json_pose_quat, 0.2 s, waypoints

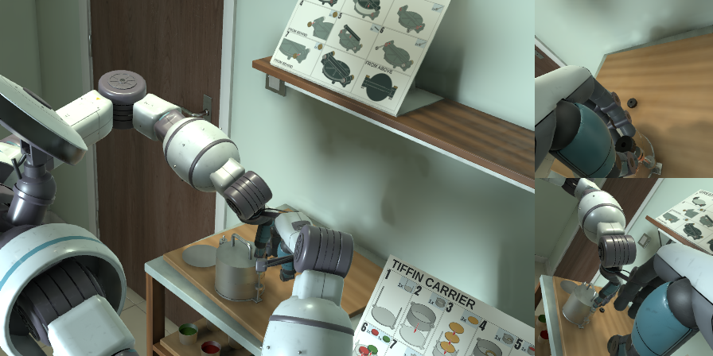R 495 -290 1224, 22 36 -91, 47 77 42, 33, tips 22 31 153, 34 84 154, 9 85 154. L 683 -9 1019, 0 0 -100, -78 -63 0, 18, tips 21 -38 153, 33 -76 155, 9 -77 154. Base. Camera -379 -1217 2075, 58 66 -47, 77 -63 7
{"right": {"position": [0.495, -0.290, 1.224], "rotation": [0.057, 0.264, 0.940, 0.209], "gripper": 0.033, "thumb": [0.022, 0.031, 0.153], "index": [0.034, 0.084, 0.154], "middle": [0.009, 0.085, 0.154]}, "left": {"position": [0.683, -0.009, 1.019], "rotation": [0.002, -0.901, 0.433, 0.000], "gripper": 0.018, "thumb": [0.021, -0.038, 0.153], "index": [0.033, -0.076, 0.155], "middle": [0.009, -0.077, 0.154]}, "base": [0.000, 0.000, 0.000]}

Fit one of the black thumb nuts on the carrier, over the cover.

{"right": {"position": [0.494, -0.291, 1.224]}, "left": {"position": [0.684, -0.008, 1.014], "rotation": [0.002, -0.902, 0.432, -0.001], "gripper": 0.004, "thumb": [0.023, -0.047, 0.150], "index": [0.033, -0.072, 0.153], "middle": [0.009, -0.073, 0.153]}}
